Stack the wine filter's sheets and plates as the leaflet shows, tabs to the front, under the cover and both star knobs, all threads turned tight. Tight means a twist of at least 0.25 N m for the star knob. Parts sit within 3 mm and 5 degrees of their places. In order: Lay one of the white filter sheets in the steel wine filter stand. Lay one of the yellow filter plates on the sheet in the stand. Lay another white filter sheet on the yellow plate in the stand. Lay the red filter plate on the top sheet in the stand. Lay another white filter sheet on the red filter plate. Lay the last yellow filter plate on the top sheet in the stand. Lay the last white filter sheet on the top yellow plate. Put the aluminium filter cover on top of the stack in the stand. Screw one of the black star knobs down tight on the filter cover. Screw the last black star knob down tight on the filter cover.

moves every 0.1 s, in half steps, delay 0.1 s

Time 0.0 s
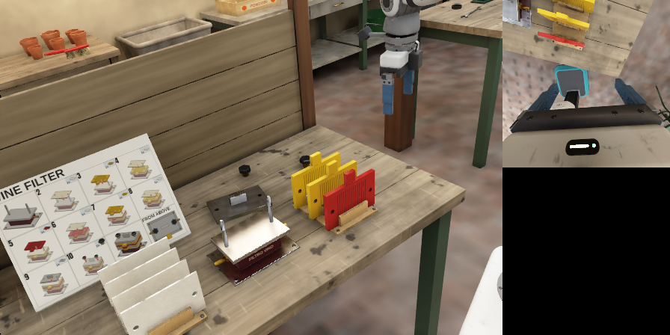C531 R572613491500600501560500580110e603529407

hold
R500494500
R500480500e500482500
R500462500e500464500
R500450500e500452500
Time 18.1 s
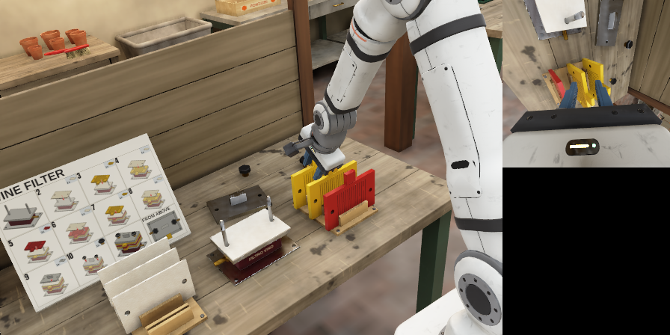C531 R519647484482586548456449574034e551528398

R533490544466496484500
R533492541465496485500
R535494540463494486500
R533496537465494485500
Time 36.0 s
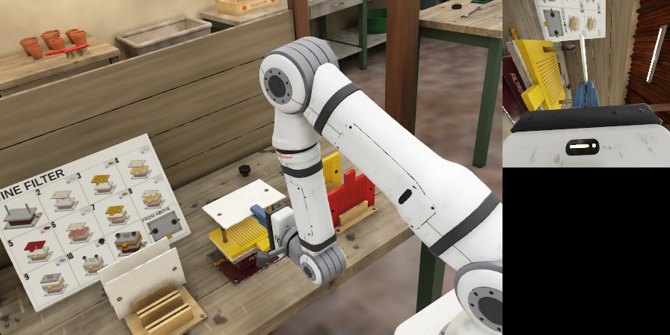C531 R481653457444500583500400500003e511561413

hold
R500510500
R500522500500502500500
R500528500
R497526499
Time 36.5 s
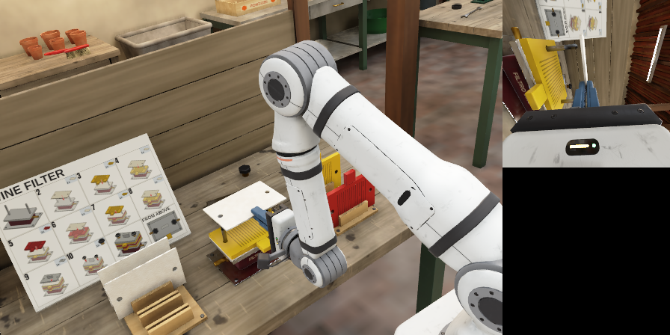C531 R481655457444500583500400500003e510563413

R499526498495500498500
R500532500490500494500
R500538500483500489500
R500540500479500486500
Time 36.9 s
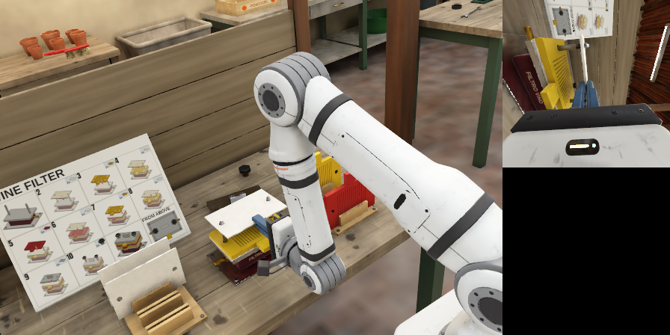C531 R481661457445504583498400503003e508566415

R500532500483500489500
R500522500
hold
R500504500
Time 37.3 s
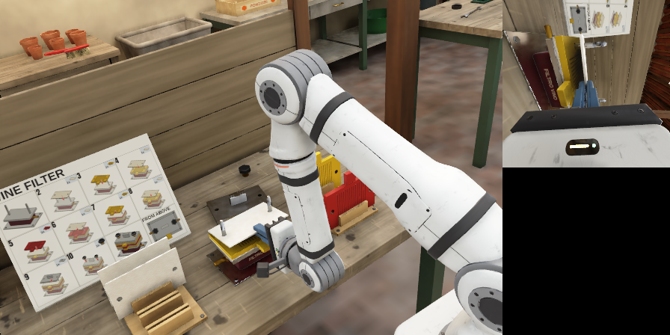C531 R481668457445516582491401514003e508566414

hold
hold
R500500500500500500510
hold
hold
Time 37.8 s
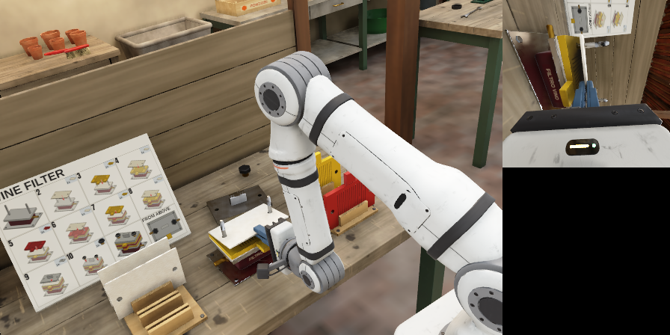C531 R481668457445516582491401514005e508566415

hold
R501500497
R507498492
R513498482
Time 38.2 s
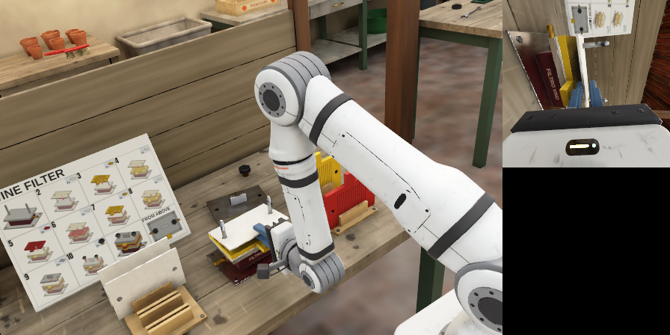C531 R481668457445516582491401514013e508566415

R521496471
R526490472494500494500
R529478487486502487500
R534466504479504482500
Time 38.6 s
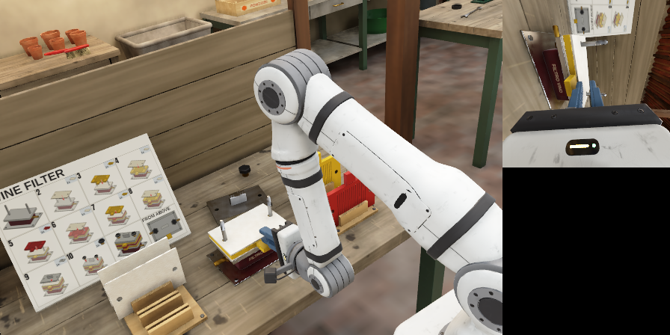C531 R485667452446520582489402516013e508565414

R538462516475506479500
R540464524474506477500
R544468527474506477500
R547470529473506478521
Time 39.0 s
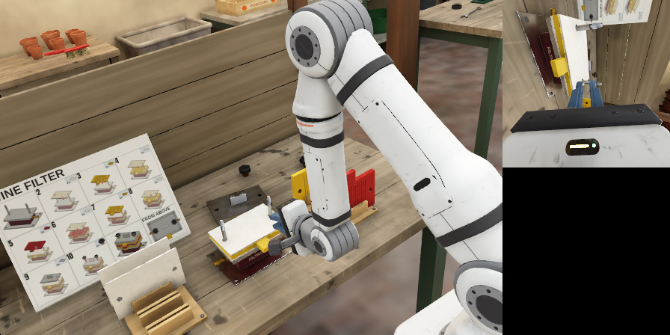C531 R493660456453541578476409533013e522546407

R549474533473506478500
R551478536473506478500
R552482538473506478500
R555484539471504479500
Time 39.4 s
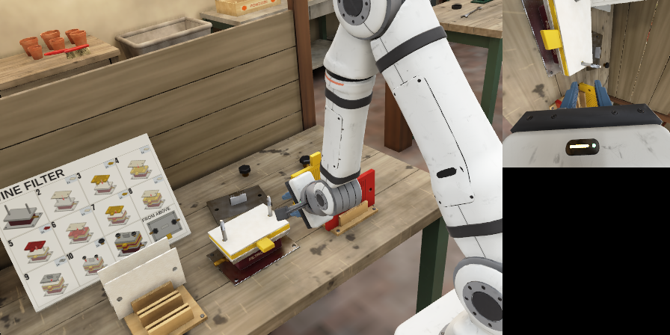C531 R503655463464561571465421550034e538532399

R557486538471504479500
R557488540468504479500
R557488540468502479500
R558488541466502479500
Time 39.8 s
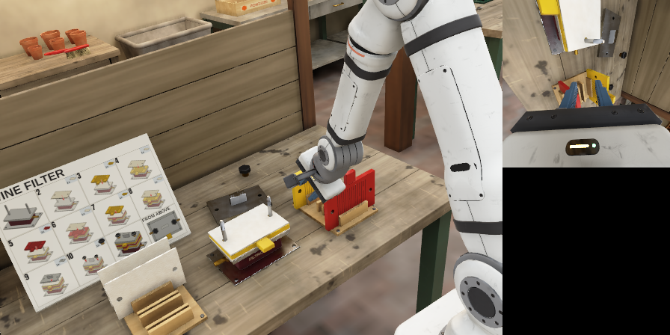C531 R515652471475579557456439565034e548526394

R559490539466502482500
R559490539464500483500
R561488538464498483500
R561484538463498481500
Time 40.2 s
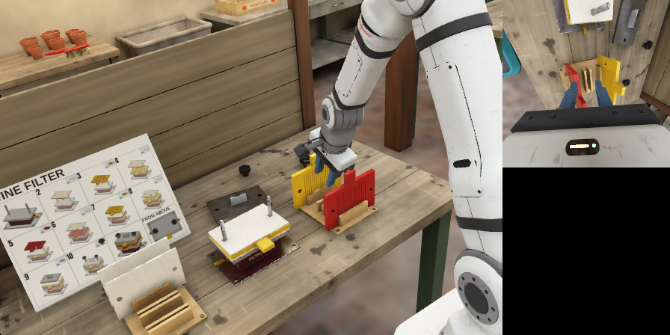C531 R526650479486592536449462577034e553527397

R557484535462498484500
R552484533463496486500
R545484528467496488500
R535486520475498491500
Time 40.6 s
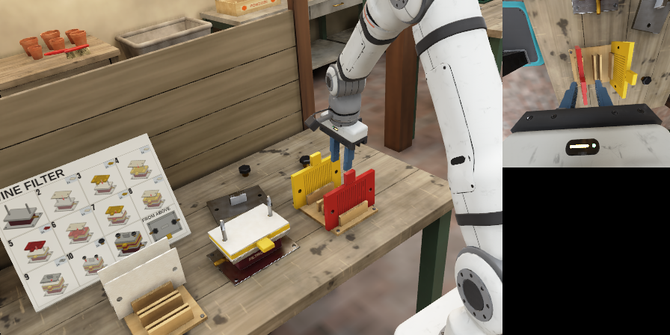C531 R538646486496599511445488583034e556531406

R524490510483498493500
R512494505489498497500
R504496503
hold
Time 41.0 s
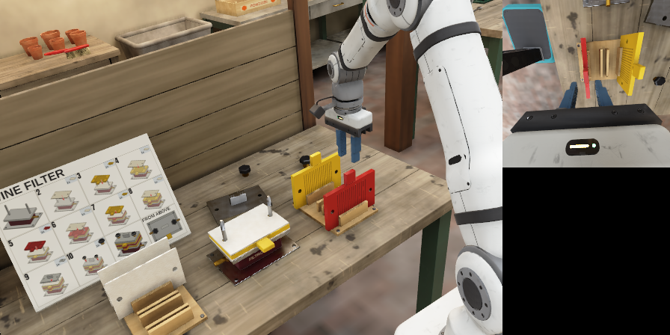C531 R542644488499600500443500582034e557535412

hold
hold
R502530499
R502558499502500499500
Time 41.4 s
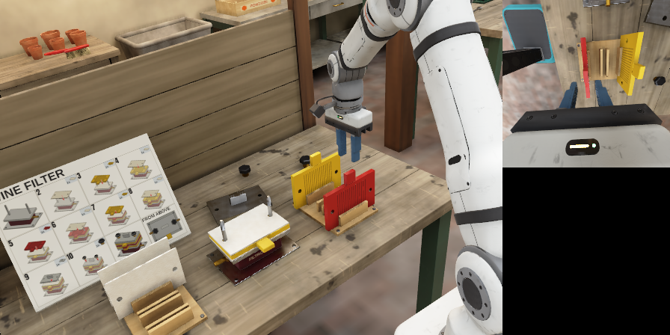C531 R542645488500600500444500583034e557535412

R502570499
R500558500
R501544497
R500530500
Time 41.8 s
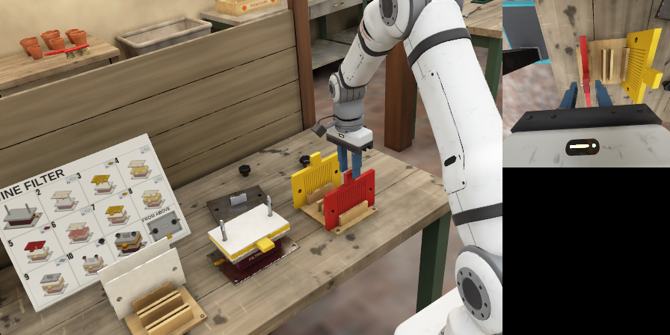C531 R542657488500600500443500583034e556540417

R500516500
hold
hold
R500498500500500500466
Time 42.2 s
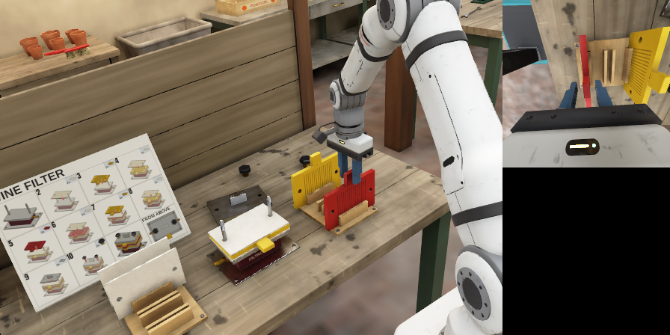C531 R542660488500600500444500583034e556541418

hold
hold
hold
hold
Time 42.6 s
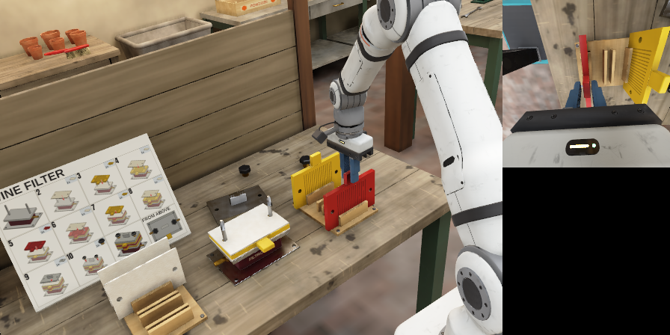C531 R542660488500600500444500583015e556541418

hold
R500498500
R498484501
R498466501
R497440499503500501500
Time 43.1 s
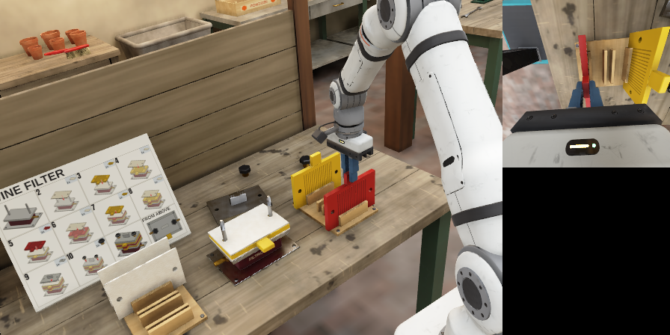C531 R542660488500600500444500583011e556541418

R496428497508502502500
R491436496518504504500
R485458492527506508500
R479478491532508510500
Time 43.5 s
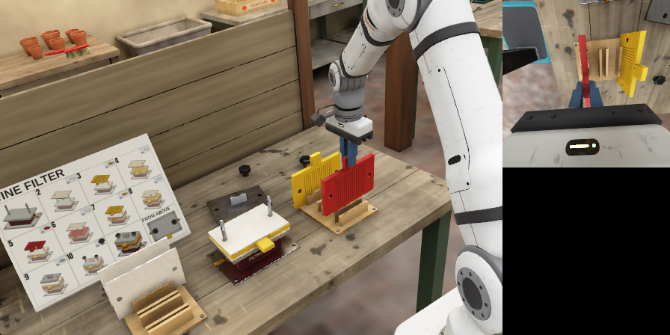C531 R541647488499600506445494583011e557534410

R476484490536508512500
R476486488538506511500
R475484486536506512500
R474486485537506514500
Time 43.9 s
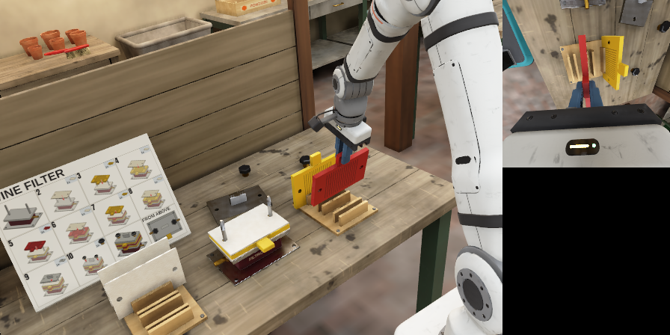C531 R537644486492595531450469581011e558527399

R469486485535506515500
R470488482535506515500
R465490480535504515500
R461492478536502517500
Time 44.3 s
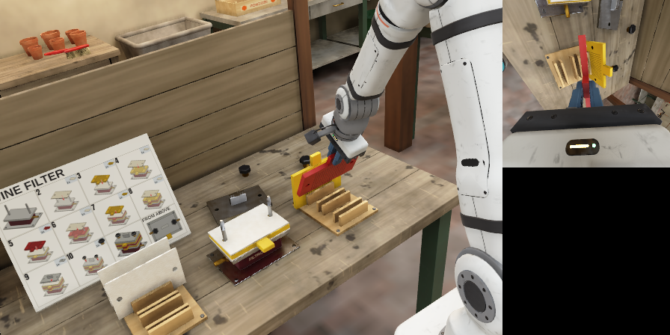C531 R531641483484583554458445572011e557523392

R456492476534500518500
R454496473534500518500
R452498469533498519500
R450502466533496519500
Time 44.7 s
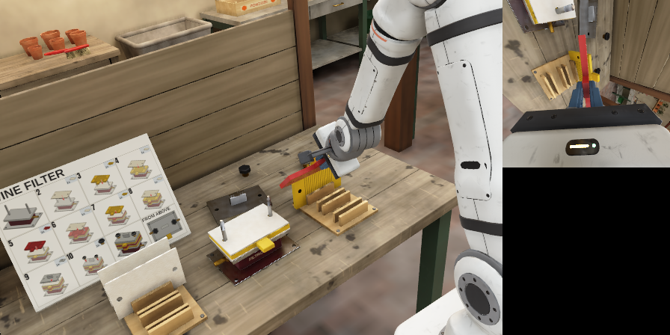C531 R523640478476565573467424556011e554523390

R446504467531496520500
R443510465528494519500
R439512462528492519500
R437516459528490519500
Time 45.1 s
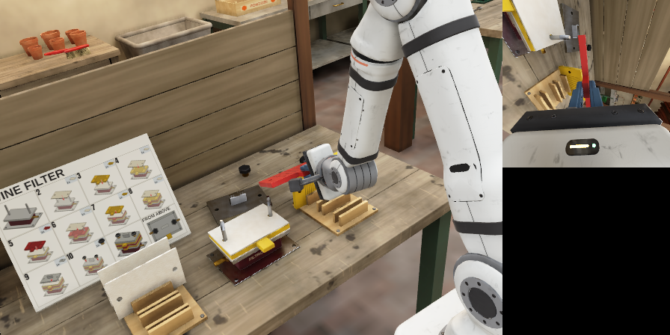C531 R512641471467544583477410538011e546527395

R435522455528488519500
R430526454526484520500
R427530453526484520500
R429530456526484520500
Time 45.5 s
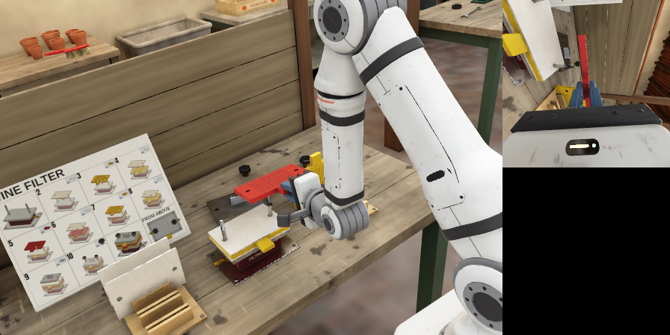C531 R499645462455523587487403519011e530539405

R436530457524486519500
R453524468517488516500
R473514478512492510500
R488506490
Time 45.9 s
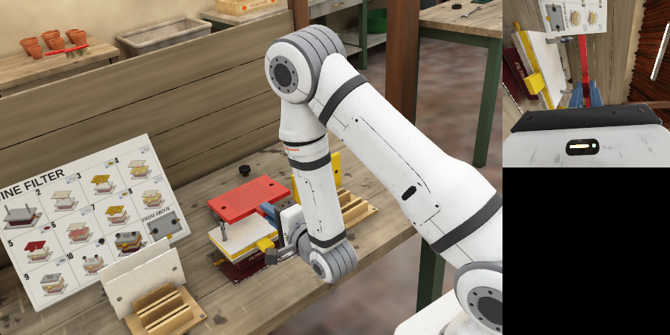C531 R486651454445503584498400503011e512557411

hold
R499498498501500502500
hold
hold
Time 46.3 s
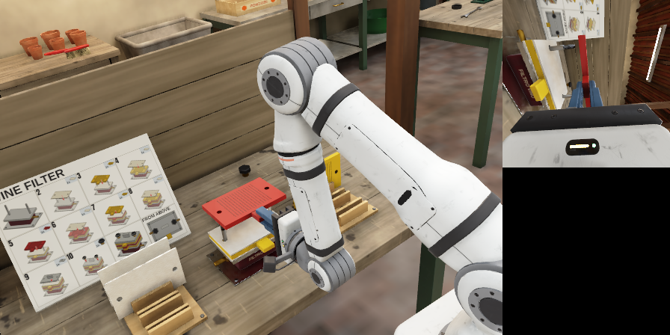C531 R485652452444500583500400500011e510560411

R500510500
R501522502503500501500
R501530502
R500532500500500500500
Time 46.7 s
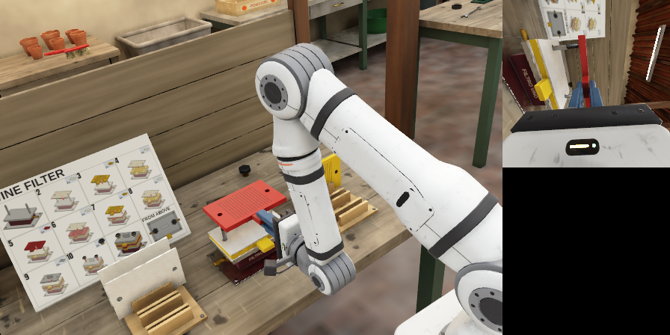C531 R485655452444500583500400500011e509562413

R500540500493500495500
R500550500486500491500
R500546500489500492500
R502532499494500497500
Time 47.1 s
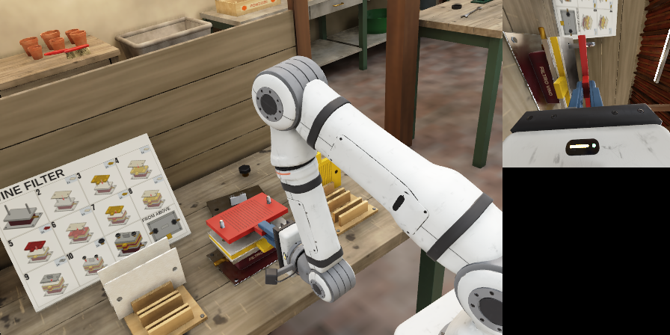C531 R485664453444507583496400506011e507568415

R500514500
R500504500
hold
hold
hold
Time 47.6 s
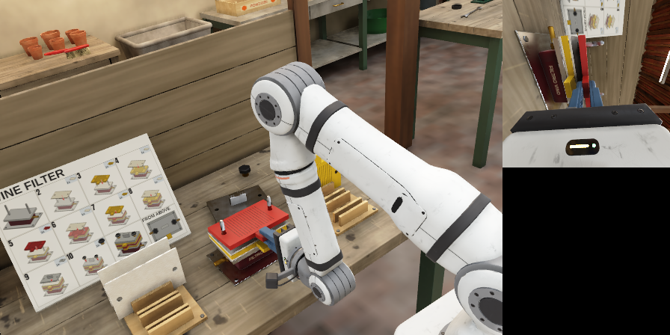C531 R485667453444509583495400508011e506570416

R502498499500500500510
R500498500500500500508
R500498500
hold
hold
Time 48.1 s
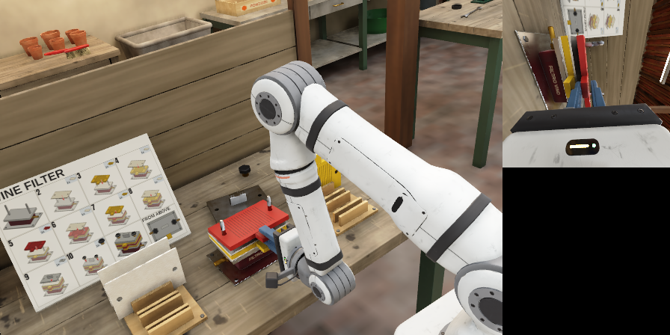C531 R485667453444509583495400508019e506570416

hold
R498500496
R494500492
R486500482
R478498471
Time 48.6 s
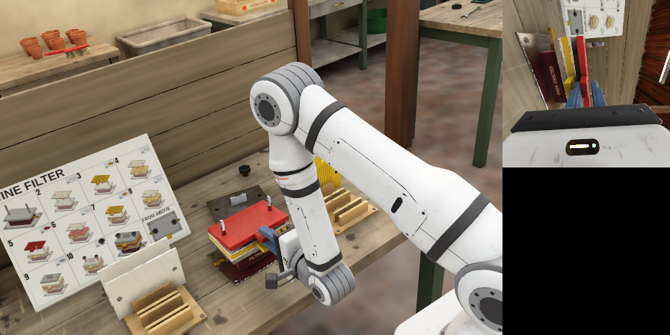C531 R484667452444509583495400508019e505570415

R472494465
R470484466496500500500
R475466475486500499500
R481442485474500498500
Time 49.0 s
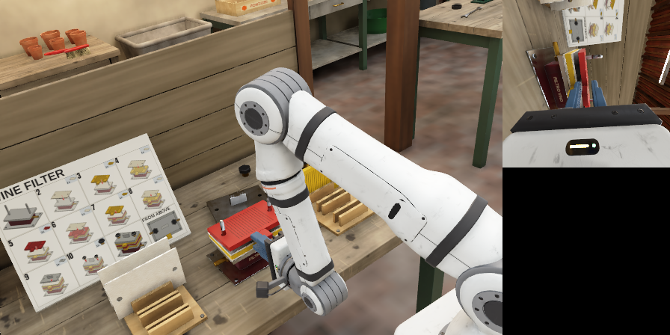C531 R479666446444510582495401509019e500569407

R485430492466498500500
R481430494464496501500
R474442494466496500500
R466452491467496497500
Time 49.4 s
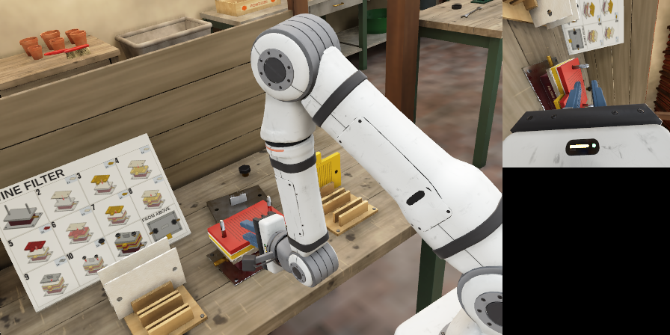C531 R475654443443527578495404529019e511545396

R459462490466494496507
R452470491465492494500
R448478492466492491500
R444486489467490488500
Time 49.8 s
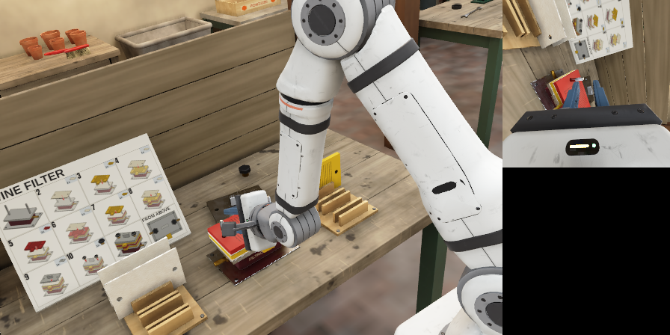C531 R467645442441545567491414550026e525531385

R442492485467490486500
R441498486467490481500
R438504486468490479500
R436510487467490477500
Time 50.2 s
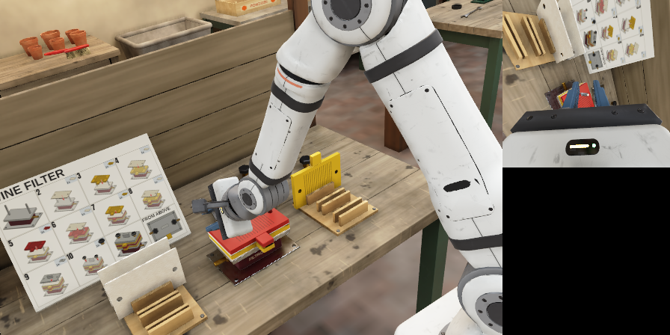C531 R455643439443564551480429567026e529527380

R438514486469490476500
R438514486471490472500
R437516484473490471500
R435516485475492470500
